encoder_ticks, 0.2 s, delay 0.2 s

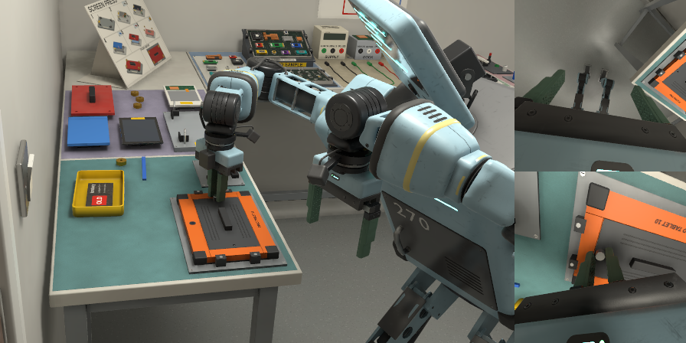R joints -7 95 46 128 97 -93 -145, 374 -399 41, 1 0 -100, -12 99 0, 19. L joints 148 19 -86 99 -64 98 -97, 431 34 192, 0 0 -100, 0 -100 0, 110. Torso joints 330. Base. Camera 1082 621 713, -56 -70 -44, -80 59 8
1968,3126,2577,3509,3153,991,396,19,3732,2263,1071,3179,1324,3160,947,110,330,0,0,2048

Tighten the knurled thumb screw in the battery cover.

1926,3125,2621,3510,3150,986,824,0,3732,2263,1071,3179,1324,3160,947,110,330,0,0,2048
